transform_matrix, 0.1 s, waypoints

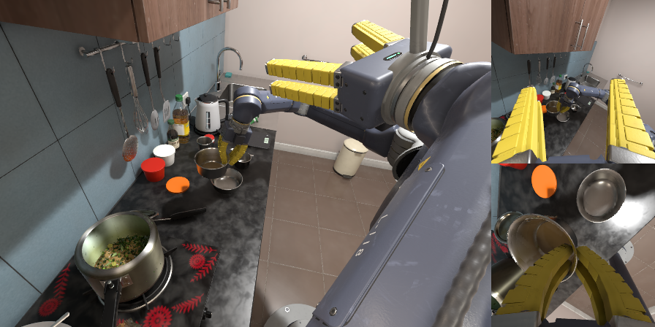R 589 -235 244, 20 11 -97, -85 -47 -23, 1. L 387 37 703, 60 -80 -7, -74 -58 35, 110. Camera 401 407 782, 14 -77 -63, -96 -25 10
right matrix: 0.481 -0.853 0.204 0.589 -0.877 -0.467 0.113 -0.235 -0.001 -0.233 -0.972 0.244; gripper: 0.001
left matrix: 0.317 -0.738 0.595 0.387 0.155 -0.579 -0.800 0.037 0.936 0.346 -0.069 0.703; gripper: 0.110

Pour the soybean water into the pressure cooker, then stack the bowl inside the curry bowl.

right matrix: 0.402 -0.890 0.213 0.574 -0.915 -0.390 0.097 -0.315 -0.004 -0.234 -0.972 0.175; gripper: 0.000
left matrix: 0.318 -0.738 0.596 0.387 0.154 -0.580 -0.800 0.036 0.935 0.346 -0.071 0.703
